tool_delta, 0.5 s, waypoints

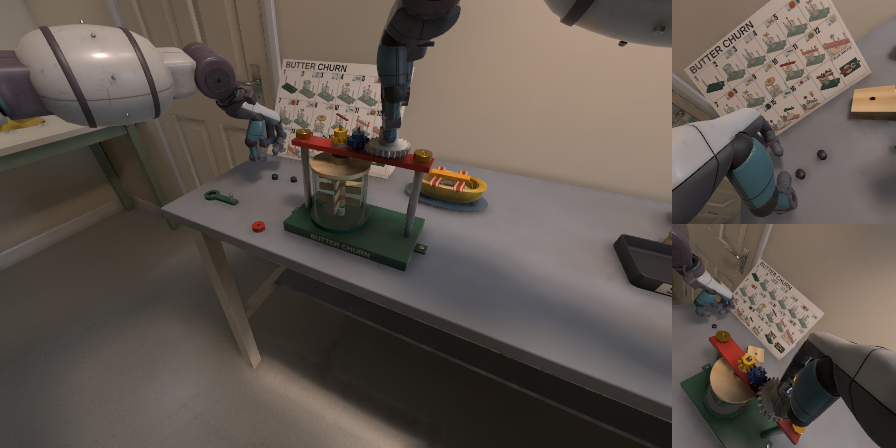R 87 138 443, 0 100 0, 13 0 99, 12, tips 21 35 153, 23 80 155, 9 56 78. L -184 307 705, 0 100 0, -45 0 -89, 16, tips 24 -32 133, 26 -82 135, 9 -54 93. Base. Camera 372, 0 61 79, 100 0 0

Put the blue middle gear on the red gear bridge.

R500499499500500500488t501517495i502482495m500500500 L500500507500500500499t500498500i500499500m500500500
